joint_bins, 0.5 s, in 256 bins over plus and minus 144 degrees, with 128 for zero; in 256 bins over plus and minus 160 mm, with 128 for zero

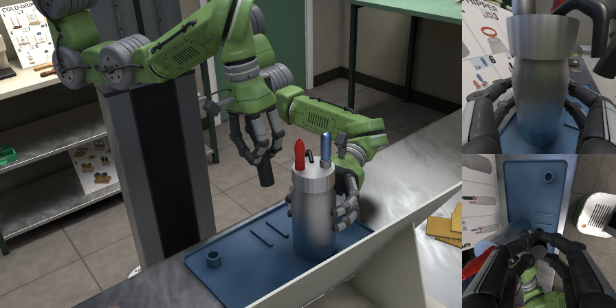R joints -23 -1 87 33 126 140 -42, 541 -6 184, 17 6 -98, -97 -18 -18, 0, tips 19 -4 145, 18 7 145, -18 6 145, -18 -5 146. L joints 9 11 15 64 107 -86 28, 633 43 89, 44 -89 -14, -90 -44 0, 72, tips 18 45 146, 18 -43 146, -18 -43 147, -18 46 146. Torso joints 729. Base. Camera 1205 -391 638, -78 38 -50, 48 87 -9

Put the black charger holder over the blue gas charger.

128 146 127 115 125 133 82 0 128 128 128 128 128 128 128 128 128 128 128 128 128 129 125 130 128 128 128 116 128 128 128 128 128 128 128 128 128 128 128 128 128 128 128 128
